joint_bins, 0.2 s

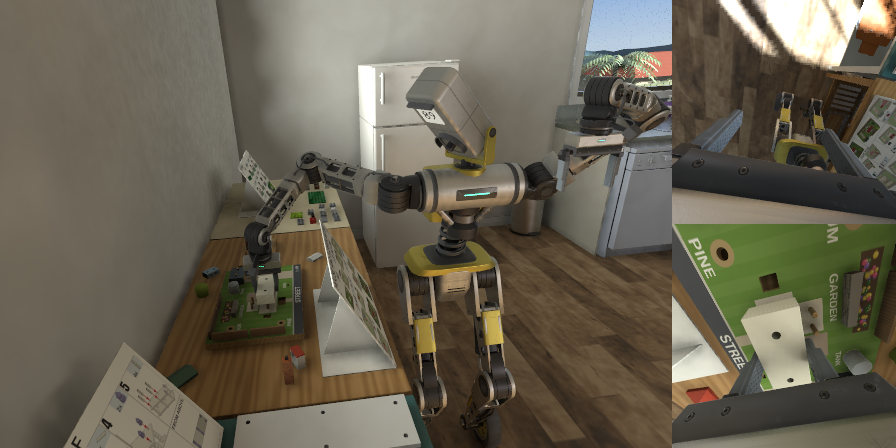R joints 74 135 -107 98 -88 68 -38, 0 -627 859, -17 0 -99, -1 -100 0, 54. L joints 155 46 -110 110 141 -103 62, 289 181 1223, 0 0 -100, 0 -100 0, 110. Torso joints 402. Base. Camera 1139 -495 1540, -92 8 -39, 11 99 -5

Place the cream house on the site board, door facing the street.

129 126 123 126 127 125 128 101 128 128 128 128 128 128 128 255 128 128 128 128
